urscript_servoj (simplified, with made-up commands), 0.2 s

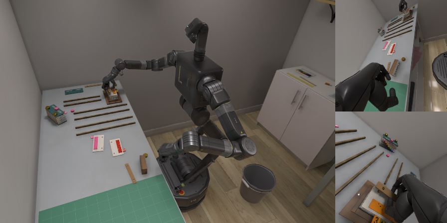R joints 9 56 0 96 55 -64 5, 461 -466 894, 0 2 -100, 100 2 0, 6, tips 18 32 106, 18 62 108, 6 44 67, -10 41 59, -22 40 54. L joints -13 59 27 117 88 -83 -35, 328 380 966, 0 0 -100, -64 77 1, 13, tips 17 -27 106, 17 -67 108, 6 -43 74, -10 -40 66, -21 -39 60. Torso joints 335. Base. Camera 653 1018 1811, -34 -72 -61, -92 39 6
right: servoj([0.1503, 0.9830, 0.0075, 1.6789, 0.9657, -1.1248, 0.0799])
right: rq_move(239)
right: set_thumb([0.018, 0.032, 0.106])
right: set_index([0.018, 0.062, 0.108])
right: set_middle([0.006, 0.044, 0.067])
right: set_ring([-0.010, 0.041, 0.059])
right: set_little([-0.022, 0.040, 0.054])
left: servoj([-0.2251, 1.0269, 0.4700, 2.0497, 1.5439, -1.4404, -0.6161])
left: rq_move(222)
left: set_thumb([0.017, -0.027, 0.106])
left: set_index([0.017, -0.067, 0.108])
left: set_middle([0.006, -0.043, 0.074])
left: set_ring([-0.010, -0.040, 0.066])
left: set_little([-0.021, -0.039, 0.060])
set_torso([0.335])
set_base([0.000, 0.000, 0.0000])

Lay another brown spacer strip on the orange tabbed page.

right: servoj([0.1521, 0.9791, 0.0033, 1.6733, 0.9625, -1.1209, 0.0772])
right: rq_move(247)
right: set_thumb([0.018, 0.032, 0.105])
right: set_index([0.018, 0.059, 0.106])
right: set_ring([-0.010, 0.041, 0.060])
right: set_little([-0.021, 0.040, 0.054])
left: rq_move(220)
left: set_middle([0.006, -0.043, 0.073])
left: set_little([-0.021, -0.039, 0.059])
set_base([0.000, 0.000, -0.0001])
